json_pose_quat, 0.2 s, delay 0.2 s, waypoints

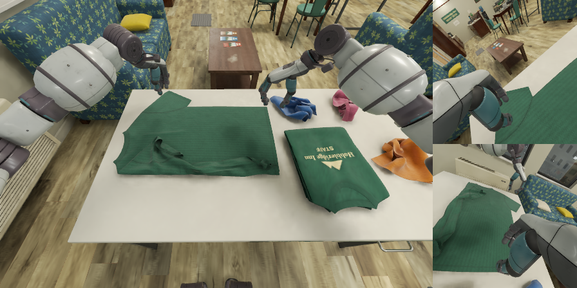R 728 -235 952, -15 -1 -99, 37 93 -6, 44, tips 22 26 154, 30 90 154, 6 91 154. L 840 243 936, -9 0 -100, -98 19 9, 30, tips 21 -32 153, 30 -84 155, 6 -83 155. Base. Head 0 55. Camera 192 0 1422, 57 0 -82, 0 -100 0
{"right": {"position": [0.728, -0.235, 0.952], "rotation": [0.073, -0.191, -0.979, 0.017], "gripper": 0.044, "thumb": [0.022, 0.026, 0.154], "index": [0.030, 0.090, 0.154], "middle": [0.006, 0.091, 0.154]}, "left": {"position": [0.840, 0.243, 0.936], "rotation": [0.034, 0.636, -0.770, -0.028], "gripper": 0.030, "thumb": [0.021, -0.032, 0.153], "index": [0.030, -0.084, 0.155], "middle": [0.006, -0.083, 0.155]}, "base": [0.000, 0.000, 0.000], "head": [-0.001, 0.961]}

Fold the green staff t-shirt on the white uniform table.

{"right": {"position": [0.768, -0.235, 0.952], "rotation": [0.055, -0.312, -0.948, 0.013], "gripper": 0.028, "thumb": [0.022, 0.034, 0.154], "index": [0.030, 0.081, 0.154], "middle": [0.006, 0.082, 0.154]}, "left": {"position": [0.880, 0.233, 0.936], "rotation": [0.037, 0.638, -0.768, -0.030], "gripper": 0.021, "thumb": [0.022, -0.040, 0.152], "index": [0.030, -0.077, 0.153], "middle": [0.006, -0.080, 0.153]}, "base": [-0.001, 0.000, 0.000], "head": [-0.001, 0.959]}
